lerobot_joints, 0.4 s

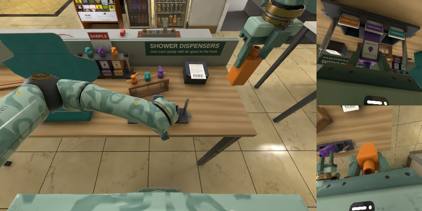R joints 103 52 -80 101 143 -130 -88, 483 -273 1093, 1 0 -100, 8 -100 0, 47. L joints 78 12 -100 114 67 -121 145, 454 1 909, 68 2 -73, -2 100 1, 47. Torso joints 326. Base. Head 0 55. Camera 143 0 1350, 57 0 -82, 0 -100 0
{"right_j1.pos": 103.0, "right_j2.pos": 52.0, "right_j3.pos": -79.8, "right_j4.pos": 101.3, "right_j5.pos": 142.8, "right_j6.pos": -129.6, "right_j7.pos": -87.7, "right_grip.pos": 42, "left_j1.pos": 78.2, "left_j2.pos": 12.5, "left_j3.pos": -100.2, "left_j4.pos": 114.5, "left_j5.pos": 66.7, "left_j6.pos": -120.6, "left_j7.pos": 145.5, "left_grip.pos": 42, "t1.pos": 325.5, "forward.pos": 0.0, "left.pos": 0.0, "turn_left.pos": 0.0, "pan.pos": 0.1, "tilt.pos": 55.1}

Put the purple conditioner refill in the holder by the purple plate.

{"right_j1.pos": 103.1, "right_j2.pos": 52.0, "right_j3.pos": -79.8, "right_j4.pos": 101.3, "right_j5.pos": 142.9, "right_j6.pos": -129.7, "right_j7.pos": -87.6, "right_grip.pos": 33, "left_j1.pos": 76.7, "left_j2.pos": 12.4, "left_j3.pos": -101.4, "left_j4.pos": 113.1, "left_j5.pos": 63.7, "left_j6.pos": -118.6, "left_j7.pos": 144.7, "left_grip.pos": 33, "t1.pos": 325.6, "forward.pos": 0.0, "left.pos": 0.0, "turn_left.pos": 0.0, "pan.pos": 0.1, "tilt.pos": 55.1}
